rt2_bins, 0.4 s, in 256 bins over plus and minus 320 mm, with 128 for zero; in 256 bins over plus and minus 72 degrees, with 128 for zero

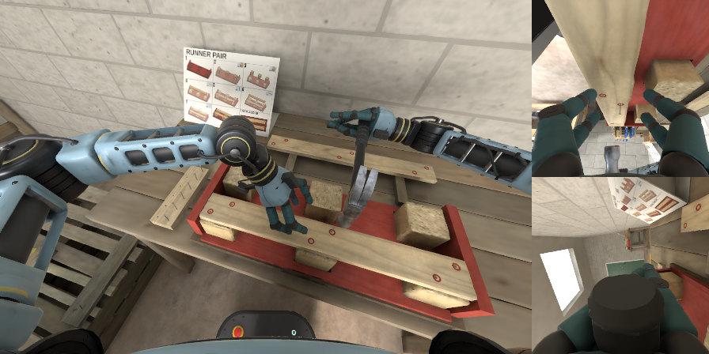R 589 -197 211, 38 93 1, -10 5 -99, 0, tips 19 26 125, 19 38 141, -19 14 140, -19 -10 140. L 343 -75 123, -17 -55 -82, 95 -30 0, 60, tips 19 38 131, 19 -39 131, -19 -38 131, -19 38 131. Base. Head 0 50. Camera 132 -2 511, 63 0 -77, 0 -100 0

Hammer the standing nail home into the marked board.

0 133 131 85 117 94 127 255 128 128 128 128 123 126 128 125 127 128 128 128 128 128 128 128 128 128 118 128 128 128 128 128 128 128 128 128 128 128 128 128 128 128 128 128
